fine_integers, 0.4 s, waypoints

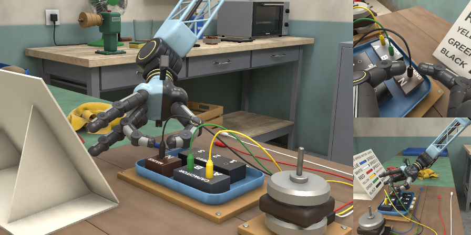R 860 -73 77, 34 83 -44, 93 -36 3, 19, tips 0 -23 158, 30 123 158, 0 20 160, -30 123 158. Base. Camera 1174 658 333, -41 -88 -25, -91 42 1
86044,-7253,7671,-18588,-12969,-11907,1938,0,-2271,15807,3034,12271,15829,0,1997,16013,-3034,12320,15789,0,0,0

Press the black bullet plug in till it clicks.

86039,-7123,7652,-18586,-12969,-11907,949,0,-1727,15841,3034,12467,15636,0,1315,16017,-3034,12495,15726,-4,7,-2
